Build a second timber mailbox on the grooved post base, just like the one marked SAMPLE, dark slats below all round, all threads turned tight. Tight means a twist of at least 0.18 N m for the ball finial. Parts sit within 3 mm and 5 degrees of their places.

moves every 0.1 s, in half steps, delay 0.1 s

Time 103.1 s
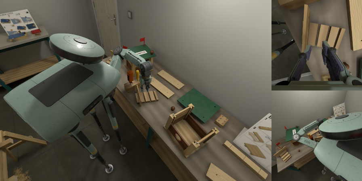C550 R513704423501600500597499525032e458661495

R465518500500514503500
R487508501
R497502500
hold
hold
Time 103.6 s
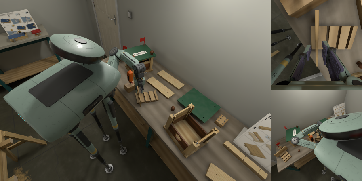C550 R507707423500600500599500516032e455664496

R500518497
R502534496
R503538497
R501534499
R499520499
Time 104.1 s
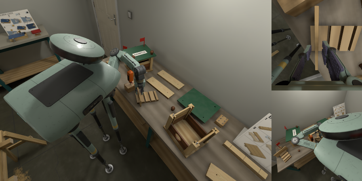C550 R507714423500600500599501517032e457668496

hold
hold
R500500500500500500477
hold
hold
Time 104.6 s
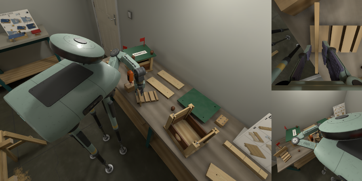C550 R507716423500600500599500517026e457668496

hold
hold
hold
R500500500500500500497
hold
hold
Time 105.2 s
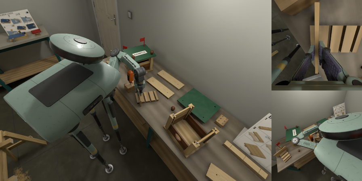C550 R507716423500600500599500517010e457668496

hold
R500496500
R500476500
R503452497e502470493
R516438474500498500500e532448481
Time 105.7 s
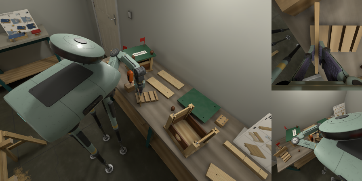C550 R507712423500600500599500517010e457665496

R531438446500496500500e566436468
R544448428500494500500e585434456
R549458418500492500500e589436446
R550464416500492500500e596458442
R552464415499492499500e601480441
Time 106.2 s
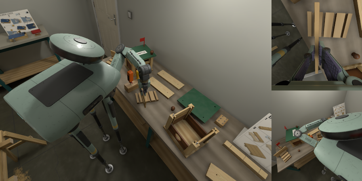C550 R517698406499600501598500522010e479649483

R552462412499492499500e604492435
R549464415499492499500e594496430
R549464415499492499500e578486426
R552462415499492499500e577494419
R552462415499492499500e569492416
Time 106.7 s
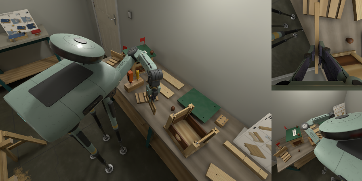C550 R531687382499600500596501529010e504646463

R550464414500492500500
R550464416500492497500
R552462412500492497500e544490406
R552464415499492499500e545504402
R552464415499492499500
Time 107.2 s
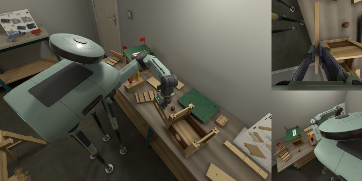C550 R545677358499600500593501536010e518643436

R552464415499492499500
R552462412499492499500
R553464414500492497500e504486388
R556468419500492497500e498488384
R567476434500492497500e492498387
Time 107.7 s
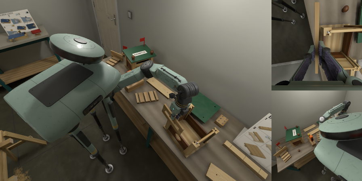C550 R559667335499600500590501543010e521640405

R575488457500494497500
R564502486
R545512510
R525508515
R510504507499498499500
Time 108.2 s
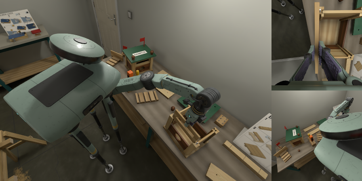C550 R574666328499600500589501547010e521643390

hold
hold
R503502500501500499500
R503504500503500500500
R503506497504500502500
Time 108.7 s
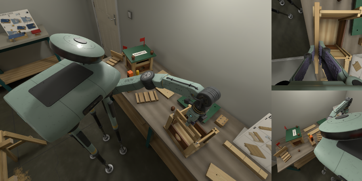C550 R575666328500600501588500547010e521643389

R502508496504500502500
R500508494504500502500
R501508499
R501506499
R501504499
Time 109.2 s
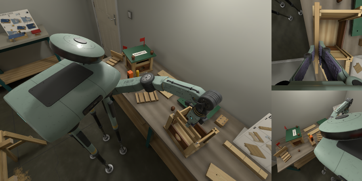C550 R575669328498600504588500547010e521644386

R500504500497500497500
R499504501494500497500
R498504504494500497500
R498504504496500498500
R497502503497500500500
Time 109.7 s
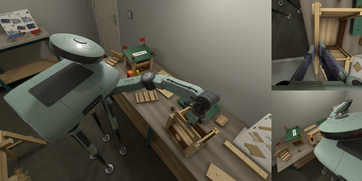C550 R575670328501600500588499547010e522644392

R499500501
hold
hold
R500518500
R500540500e509512521
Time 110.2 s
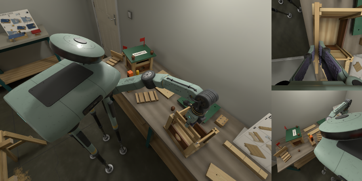C550 R575672328501600499588500547010e523645394

R501558501e513520531
R501566501e516526532
R500564500e515526527
R500550500
R500536500
